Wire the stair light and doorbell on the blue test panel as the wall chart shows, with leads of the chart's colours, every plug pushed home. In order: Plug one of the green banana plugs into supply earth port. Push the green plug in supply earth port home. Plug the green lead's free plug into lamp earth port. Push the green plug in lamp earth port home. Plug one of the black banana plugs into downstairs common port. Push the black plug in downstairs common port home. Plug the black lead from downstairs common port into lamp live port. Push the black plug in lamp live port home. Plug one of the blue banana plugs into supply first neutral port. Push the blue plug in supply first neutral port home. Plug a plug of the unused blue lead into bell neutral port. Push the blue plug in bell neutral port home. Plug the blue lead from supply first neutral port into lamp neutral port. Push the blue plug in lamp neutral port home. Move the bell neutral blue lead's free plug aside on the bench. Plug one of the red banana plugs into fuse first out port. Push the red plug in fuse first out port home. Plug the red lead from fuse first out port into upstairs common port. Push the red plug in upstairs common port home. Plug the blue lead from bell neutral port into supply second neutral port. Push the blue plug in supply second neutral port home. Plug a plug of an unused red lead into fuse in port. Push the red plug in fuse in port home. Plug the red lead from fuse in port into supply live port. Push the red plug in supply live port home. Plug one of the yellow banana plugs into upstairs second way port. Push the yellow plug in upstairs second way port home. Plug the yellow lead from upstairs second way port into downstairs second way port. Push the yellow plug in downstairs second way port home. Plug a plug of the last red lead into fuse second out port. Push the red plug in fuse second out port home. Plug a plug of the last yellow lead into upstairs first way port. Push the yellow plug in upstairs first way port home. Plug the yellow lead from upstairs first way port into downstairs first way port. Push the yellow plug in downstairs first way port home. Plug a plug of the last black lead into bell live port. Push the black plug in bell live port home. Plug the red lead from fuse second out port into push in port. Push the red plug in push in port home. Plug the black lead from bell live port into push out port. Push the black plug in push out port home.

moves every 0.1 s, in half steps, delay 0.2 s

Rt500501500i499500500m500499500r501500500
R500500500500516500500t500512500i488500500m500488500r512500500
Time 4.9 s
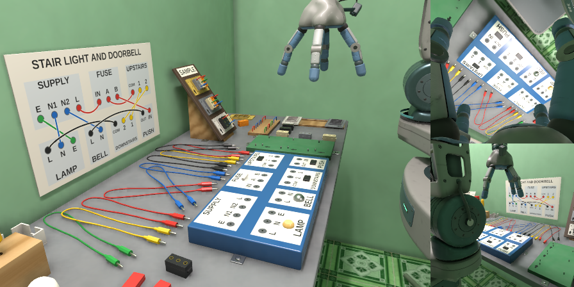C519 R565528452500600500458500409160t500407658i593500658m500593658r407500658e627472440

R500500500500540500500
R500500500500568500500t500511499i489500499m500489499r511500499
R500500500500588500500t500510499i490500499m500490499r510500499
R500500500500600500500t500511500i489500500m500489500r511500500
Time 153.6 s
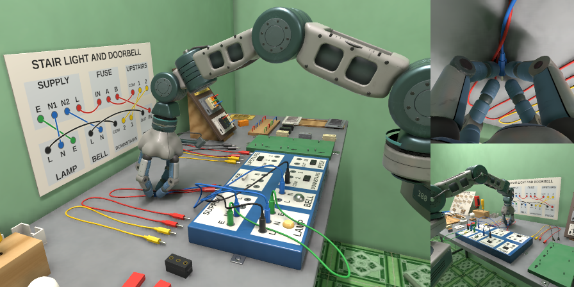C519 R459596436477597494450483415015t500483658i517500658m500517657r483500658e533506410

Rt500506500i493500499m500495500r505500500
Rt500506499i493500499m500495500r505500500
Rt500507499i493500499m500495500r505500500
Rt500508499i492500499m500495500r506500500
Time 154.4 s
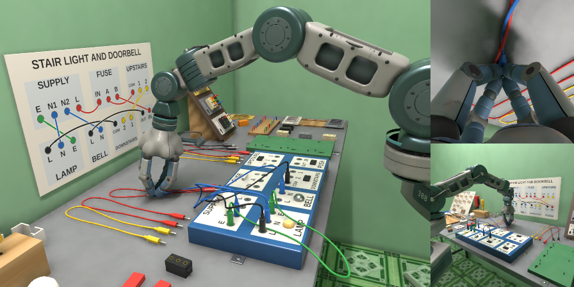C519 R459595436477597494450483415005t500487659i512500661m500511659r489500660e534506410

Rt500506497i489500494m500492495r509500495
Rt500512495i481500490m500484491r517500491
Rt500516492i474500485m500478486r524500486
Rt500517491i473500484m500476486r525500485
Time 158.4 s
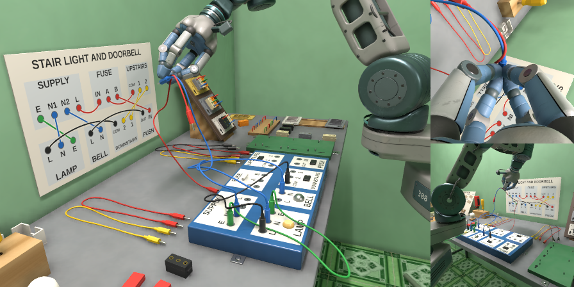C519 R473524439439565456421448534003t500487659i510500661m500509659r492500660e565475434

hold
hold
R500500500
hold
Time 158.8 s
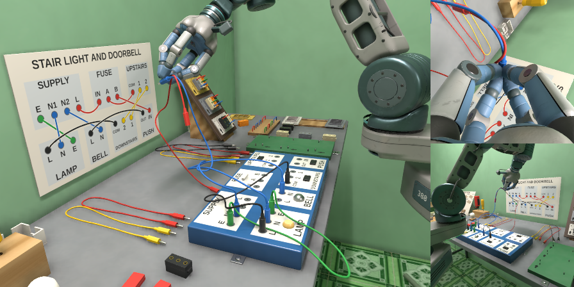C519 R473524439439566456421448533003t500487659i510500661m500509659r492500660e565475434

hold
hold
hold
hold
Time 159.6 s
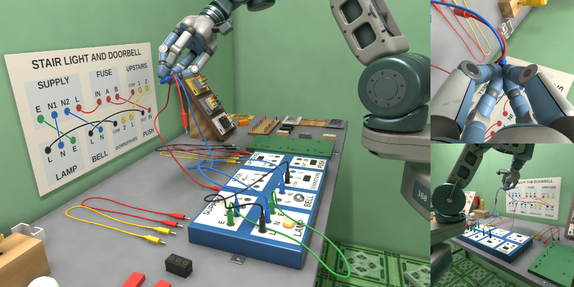C519 R473524439439566456421448533003t500487659i510500661m500509659r492500660e565476434

hold
hold
hold
hold
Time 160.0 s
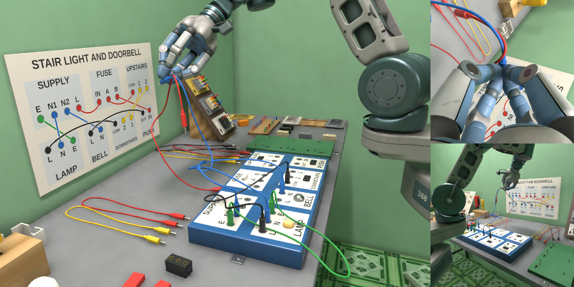C519 R473524439439566456421448533003t500487659i510500661m500509659r492500660e565476434

hold
hold
hold
hold
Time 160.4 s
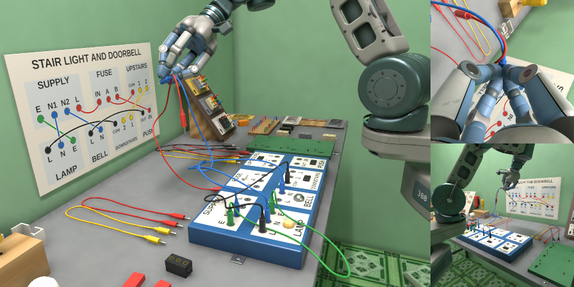C519 R473524439439566456421448533003t500487659i510500661m500509659r492500660e565476434

hold
hold
hold
hold
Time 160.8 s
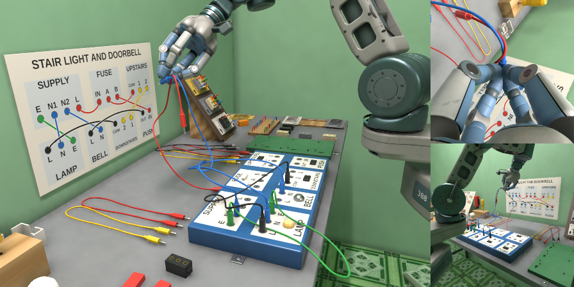C519 R473524439439566456421448533003t500487659i510500661m500509659r492500660e565476434

hold
hold
hold
hold
hold
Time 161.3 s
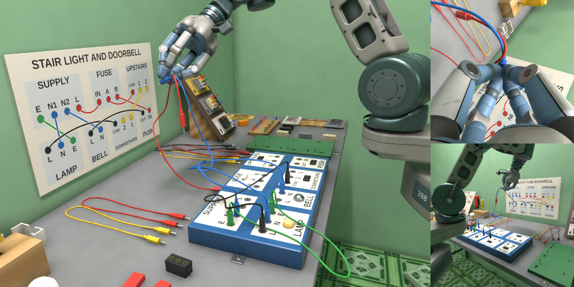C519 R473524439439566456421448533003t500487659i510500661m500509659r492500660e565476434

hold
hold
hold
hold
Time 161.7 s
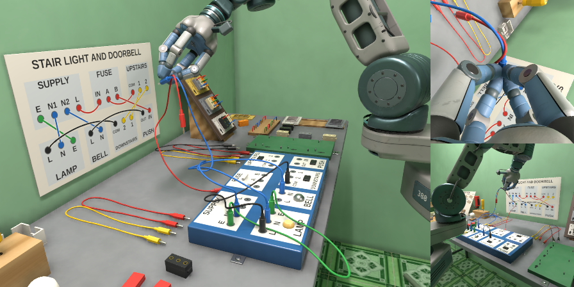C519 R473524439439566456421448533003t500487659i510500661m500509659r492500660e565476434

hold
hold
hold
hold
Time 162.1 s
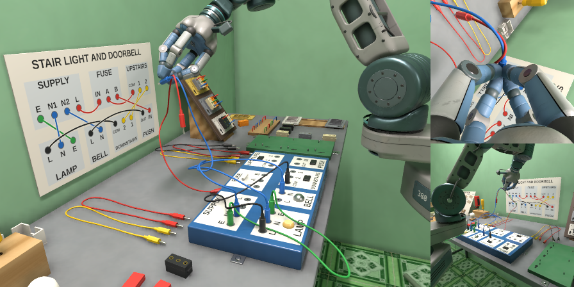C519 R473524439439566456421448533003t500487659i510500661m500509659r492500660e565476434

hold
hold
hold
hold
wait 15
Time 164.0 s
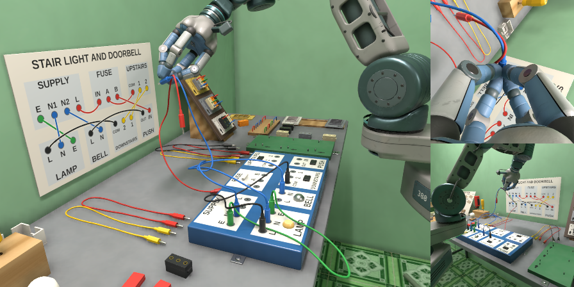C519 R473524439439566456421448533003t500487659i510500661m500509659r492500660e565476434

hold
hold
hold
hold
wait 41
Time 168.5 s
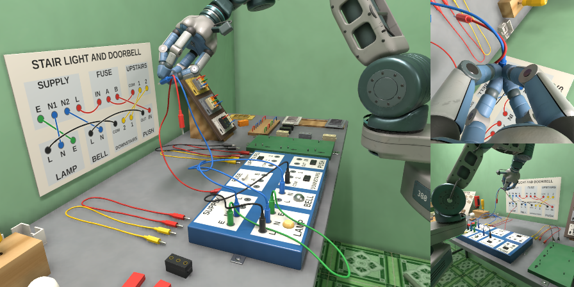C519 R473524439439566456421448533003t500487659i510500661m500509659r492500660e565476434

hold
hold
hold
hold
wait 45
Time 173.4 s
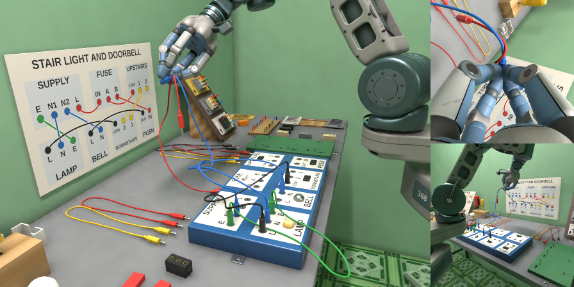C519 R473524439439566456421448533003t500487659i510500661m500509659r492500660e565476434

hold
hold
hold
hold
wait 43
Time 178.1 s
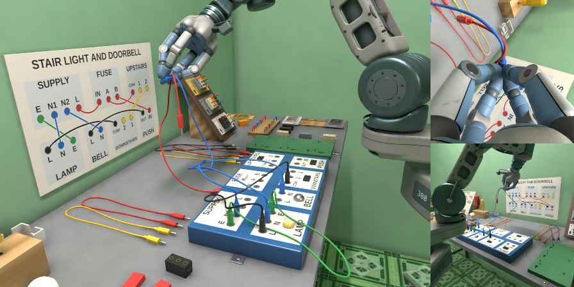C519 R473524439439566456421448533004t500487659i510500661m500509659r492500660e565476434

hold
hold
hold
hold
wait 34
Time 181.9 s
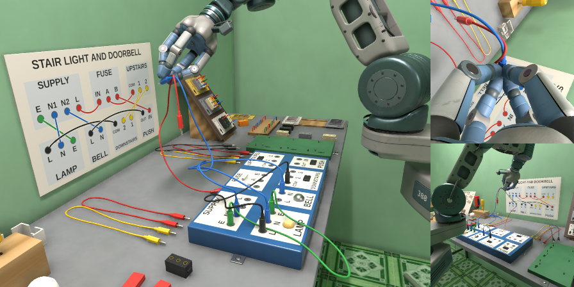C519 R473524439439566456421448533004t500487659i510500661m500509659r492500660e565476434

hold
hold
hold
hold
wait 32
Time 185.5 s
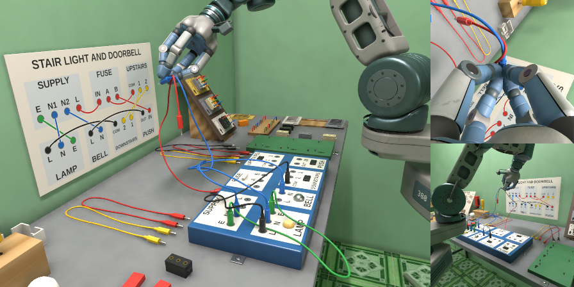C519 R473524439439566456421448533004t500487659i510500661m500509659r492500660e565476434

hold
hold
hold
hold
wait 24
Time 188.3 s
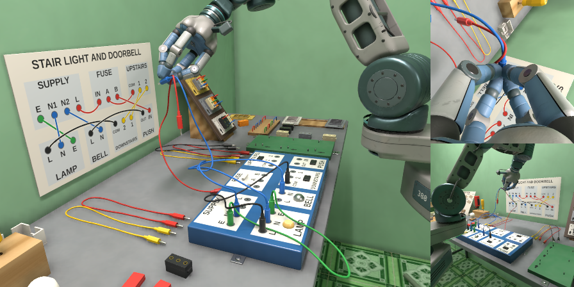C519 R473524439439566456421448533004t500487659i510500661m500509659r492500659e565476434

hold
hold
hold
hold
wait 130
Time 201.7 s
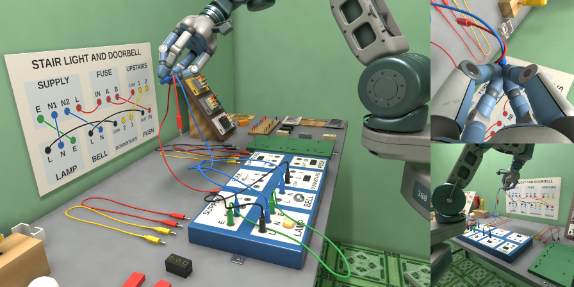C519 R473524439439566456421448533004t500487659i510500661m500509659r492500659e565476434

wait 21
R492506503517500488500
R482516507532502475500
R469528509539502471500
R464542515539502471500
R458554524539502471500
